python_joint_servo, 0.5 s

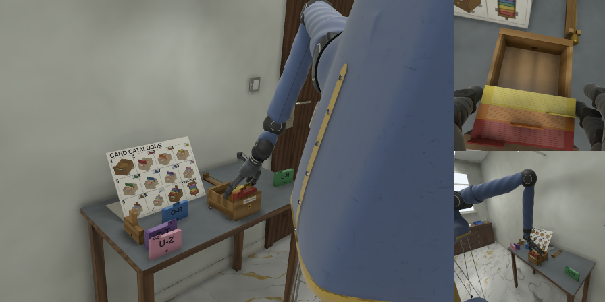R joints 3 106 -75 117 5 -31 -145, 322 -818 112, 36 -34 -87, -60 -80 6, 135, tips 0 -77 179, 15 85 178, -15 75 182. Torso joints 891. Base. Camera 256 607 788, 8 -94 -33, -99 -10 5
arm.servo_j([0.046, 1.857, -1.315, 2.036, 0.084, -0.542, -2.529])
arm.gripper.move(0.135)
arm.move_thumb(0.000, -0.077, 0.179)
arm.move_index(0.015, 0.085, 0.178)
arm.move_middle(-0.015, 0.075, 0.182)
torso.move(0.891)
base.move(0.000, 0.000, 0.000)

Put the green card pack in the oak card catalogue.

arm.servo_j([0.069, 1.987, -1.367, 2.062, 0.108, -0.444, -2.501])
arm.gripper.move(0.146)
arm.move_thumb(0.000, -0.085, 0.177)
arm.move_index(0.015, 0.084, 0.178)
arm.move_middle(-0.015, 0.083, 0.178)
